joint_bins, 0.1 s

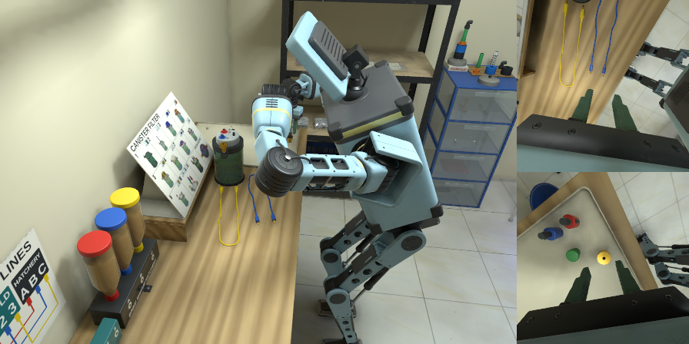R joints -26 73 47 135 -101 94 -35, 289 -439 73, 0 0 -100, -92 39 0, 46. L joints 132 32 -78 121 113 -99 10, 359 102 278, 0 -1 -100, -99 -14 0, 36. Torso joints 417. Base. Camera 354 1196 977, 4 -82 -57, -100 -5 0

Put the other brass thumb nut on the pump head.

128 126 129 128 127 129 126 106 128 128 128 128 128 128 128 83 128 128 128 128
